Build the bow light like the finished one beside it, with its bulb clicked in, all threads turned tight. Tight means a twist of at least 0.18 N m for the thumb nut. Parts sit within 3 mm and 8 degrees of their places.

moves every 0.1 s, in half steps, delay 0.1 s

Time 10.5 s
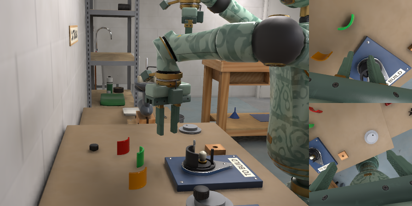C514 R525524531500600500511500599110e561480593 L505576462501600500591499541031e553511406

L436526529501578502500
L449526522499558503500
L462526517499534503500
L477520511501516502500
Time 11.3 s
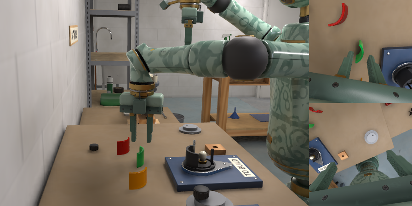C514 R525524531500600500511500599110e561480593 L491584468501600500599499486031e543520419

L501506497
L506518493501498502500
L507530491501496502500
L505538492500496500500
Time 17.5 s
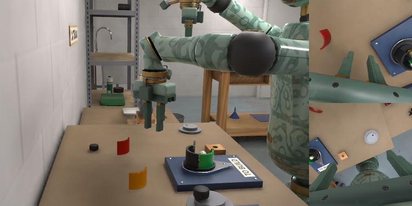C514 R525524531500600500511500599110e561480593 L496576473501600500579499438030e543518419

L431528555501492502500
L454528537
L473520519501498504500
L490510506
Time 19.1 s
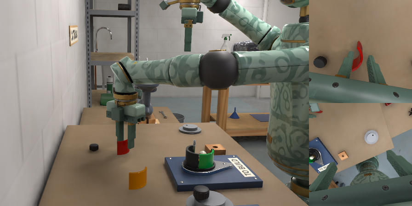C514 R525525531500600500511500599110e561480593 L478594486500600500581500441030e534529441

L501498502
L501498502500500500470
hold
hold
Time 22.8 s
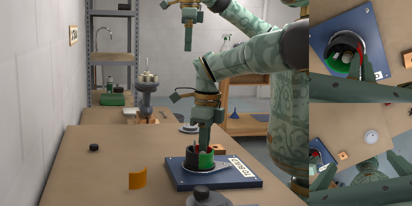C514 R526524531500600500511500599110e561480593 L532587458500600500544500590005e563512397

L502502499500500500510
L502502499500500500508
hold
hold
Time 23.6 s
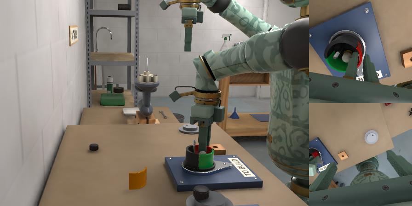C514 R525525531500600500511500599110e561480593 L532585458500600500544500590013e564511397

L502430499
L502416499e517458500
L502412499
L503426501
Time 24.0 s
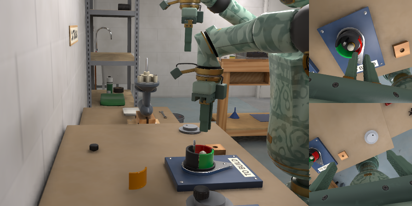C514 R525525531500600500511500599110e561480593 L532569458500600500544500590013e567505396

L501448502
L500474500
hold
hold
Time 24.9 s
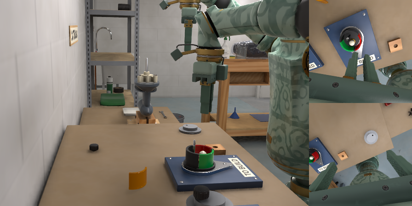C514 R525524532500600500511500599110e560480594 L531559459500600500544500590013e568499398

B519474498
B521471497
B522470498
B522470498
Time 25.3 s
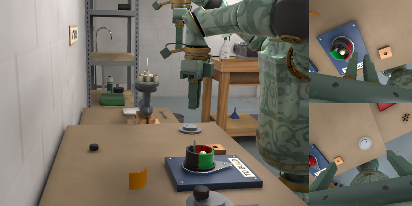C514 R518525545500600500512500599110e554480606 L524560472500600500545500589013e561499410

B519473498
B515478498
B511485499
B506492499
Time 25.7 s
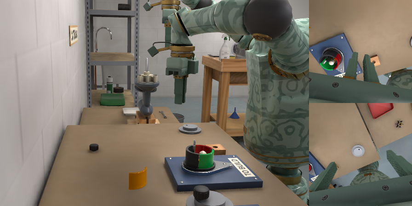C514 R511525559500600500512500599110e548480619 L517560486500600500546500589013e553499423

hold
hold
hold
hold
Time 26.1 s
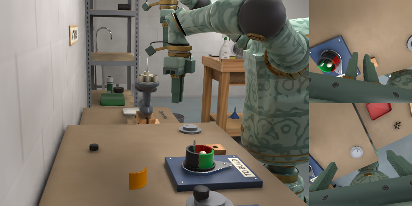C514 R510524560500600500513500599110e547480622 L516559487500600500546500589013e552499425

R501500502
hold
hold
R500482504 L505480507500504500540
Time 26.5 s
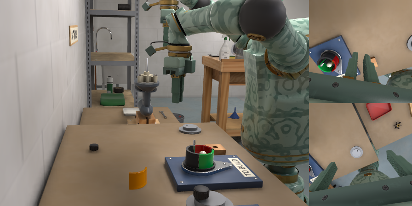C514 R510525560500600500513500599110e547480622 L516559487500600500546500589013e552499425

R495468515 L508466520500512500540
R484476543 L515488550500532500540
R473494568 L523524577500554500519
R466512582 L529548596500574500500
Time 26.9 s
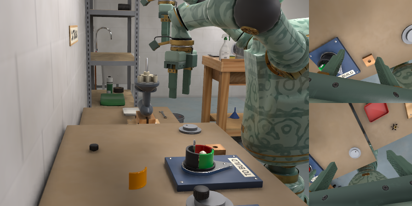C514 R508520567500600500512500599110e549478623 L518557495500600500560500580073e549496428

R465520580 L532558604500586500500
R473518562 L534560605500590500500
R484512541 L535560607502590499500
R494506522 L535562607502592499500
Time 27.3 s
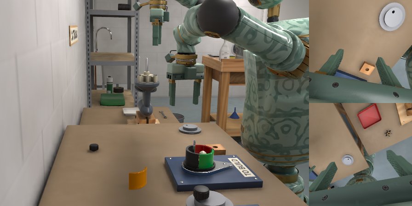C514 R501524582500600500513500599110e550481633 L524569517500600499596500528073e533499445

R498502507 L533562605502590499500
L531556595503576501500
L527552580503560501500
L518544557503538501500
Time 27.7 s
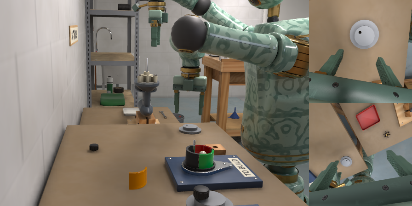C514 R500525584500600500512500599110e550482634 L531582539500600499595500468073e520510467

L512536536502518499500
L507520517
hold
L500500500
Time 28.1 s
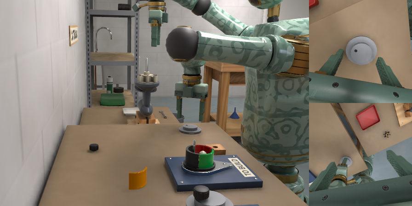C514 R500525584500600500513500599110e550482634 L533588545500600499590499456073e517517477

hold
L502504499
L502518495
L503534490
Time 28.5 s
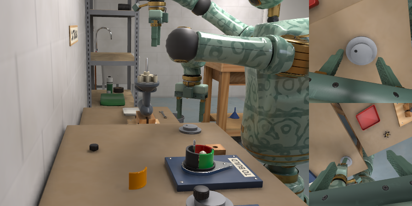C514 R500525584500600500513500599110e550482634 L533589545500600500590500456073e517517477

L502536493
L501530497
L502518499
hold
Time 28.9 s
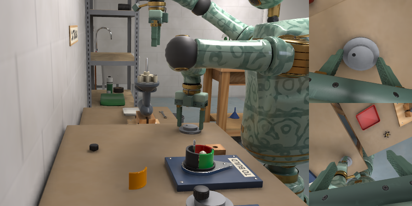C514 R500525584500600500513500599110e550482634 L533597544500600500590499456073e517522476

hold
hold
L500498500501500502471
hold
L500500500500500500500
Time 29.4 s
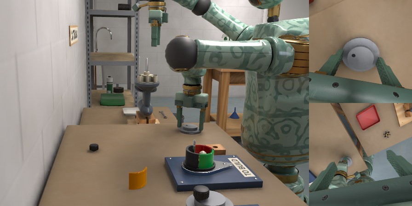C514 R500525584500600500513500599110e550482634 L533597544500600500590500456058e517523476

hold
L501488497
L502466495500498500500
L499450475500492500500
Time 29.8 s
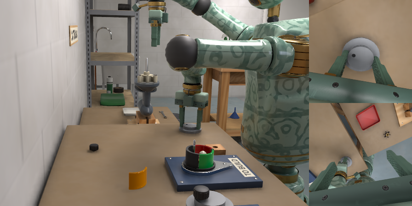C514 R500525584500600500513500599110e550482634 L533595544500600500590500456052e517522476

L496444441500484500500
L495450410500476500500
L495462388500468500500
L494472380497464499500
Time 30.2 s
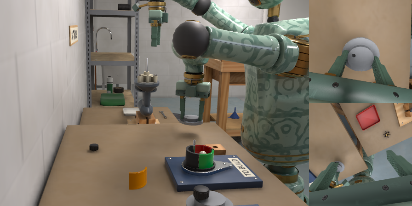C514 R500525584500600500513500599110e550482634 L532584529499600501595501469052e520513463

L494474376497462499500
L494474376497462499500
L494474376497462499500
L494474376497462499500
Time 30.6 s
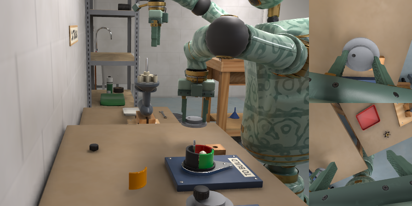C514 R500525584500600500513500599110e550482634 L531578503500600501600500497052e537510435

L492474376498462501500
L492474376498462501500
L494474374497462499500
L494478380497466499500
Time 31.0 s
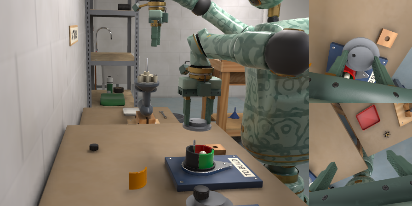C514 R500525584500600500513500599110e550482634 L530572476499600501597500525052e563516414

L493482389497472499500
L494490408497480499500
L498502434497490499500
L497506460
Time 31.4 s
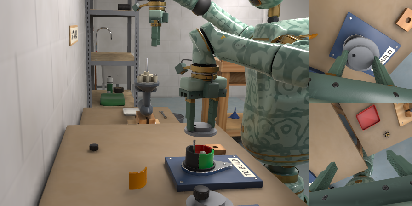C514 R500525584500600500513500599110e550482634 L529570454500600501591500542052e582526408

L500504483498498501500
hold
hold
hold
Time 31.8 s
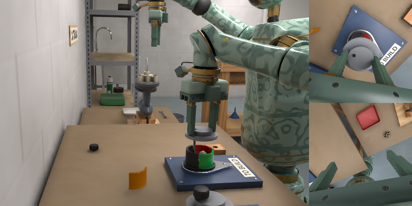C514 R500525584500600500513500599110e550482634 L529570451500600500590500544052e585528408

L501510502
L499522503
L500524500
L500520500
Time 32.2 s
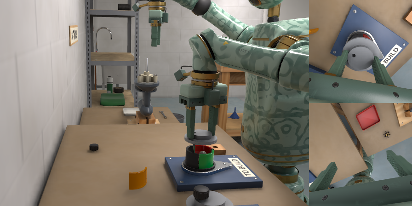C514 R500525584500600500513500599110e550482634 L528574451500600500590500543052e585528408

L503520501
L501520502
L500520500
L500520500
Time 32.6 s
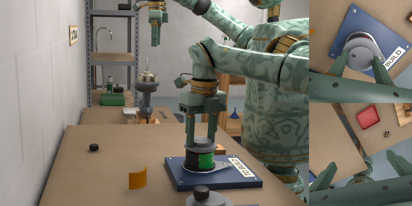C514 R500525584500600500513500599110e550482634 L528578451500600500590500543052e586528408

hold
L502502499
hold
hold
L500502500500502500518
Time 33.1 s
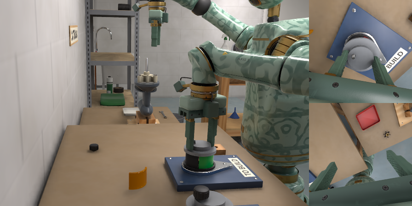C514 R500525584500600500513500599110e550482634 L528580451500600500590500543053e586528408

hold
L502502499500500500500
hold
L500494500
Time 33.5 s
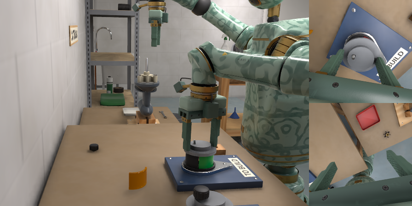C514 R500525584500600500513500599110e550482634 L528581451500600500590500543070e586528408

L500478500
L497456503500498500472
L480440514500492500500
L456438526500482500500
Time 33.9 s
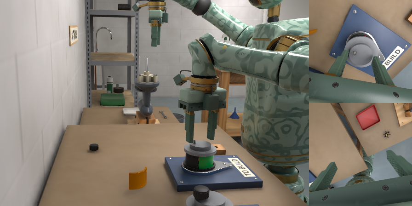C514 R500525584500600500513500599110e550482634 L528574451500600500590500544042e585528408

L428468541500464500500
Re500500500 L407504553500448500500e397448534
L396520558500442500500
L394520559501440502500
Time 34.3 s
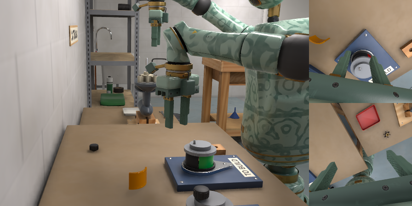C514 R500525584500600500513500599110e550482634 L510570461501600499572500569043e567518412

L397524560503438501500
L396524558501438502500
L394524559501440502500
L394524559501440504500
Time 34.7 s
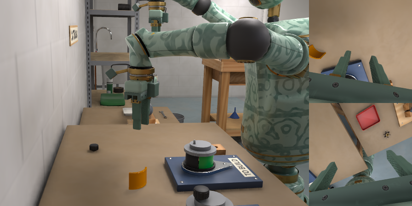C514 R500525584500600500513500599110e550482634 L487575473501600499534500594043e545511426

L394524559501438504500
L397528555501442502500e429502605
L408536551499450503500e439518603
L421542544499462503500e452534596
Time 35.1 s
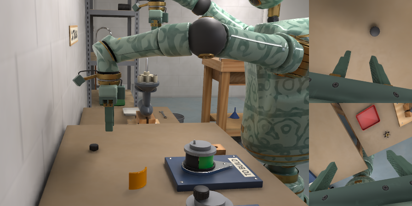C514 R500525584500600500513500599110e550482634 L464580485501600500491500600043e527511447

L448544527501478502500
L474538510501490504500
L492522501
L497508499499500503500
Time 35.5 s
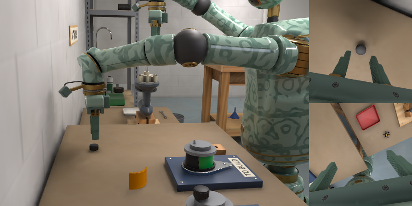C514 R500525584500600500513500599110e550482634 L455589491501600501476500597043e520518462

hold
hold
L499510498
L499522498
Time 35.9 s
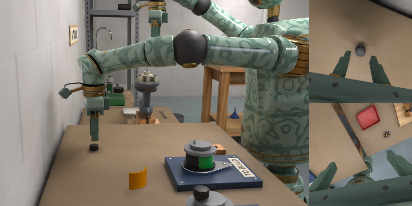C514 R500525584500600500513500599110e550482634 L455590491500600500476500597043e520519463

L498532501
L498536501
L500530500
L502518499
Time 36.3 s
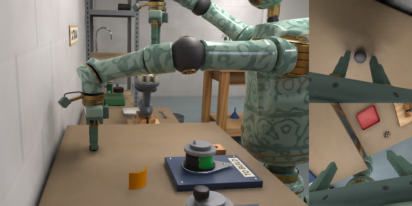C514 R500525584500600500513500599110e550482634 L454597491500600500476500597043e519523464

L502508499
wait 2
L500498500
hold
L500498500500500500474
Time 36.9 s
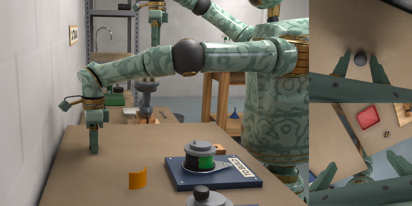C514 R500525584500600500513500599110e550482634 L454599490500600500476500597043e519524465

hold
hold
hold
L502496499
L506476498500498500500
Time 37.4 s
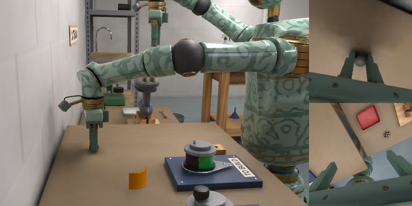C514 R500525584500600500513500599110e550482634 L454599490500600500476500597025e519525465

L512454493500494500500
L537438479500480500500
L566436461500466500500e538436416
L590444445500454500500e556436401
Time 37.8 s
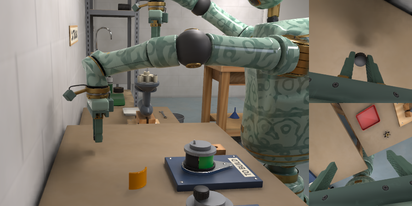C514 R500525584500600500513500599110e550482634 L459589487499600500466500594025e521518458

L605456440501444497500
Re499500498 L611462437500442496500e578474399
L610462436500442496500e585492405
L608460436501440497500e592506411
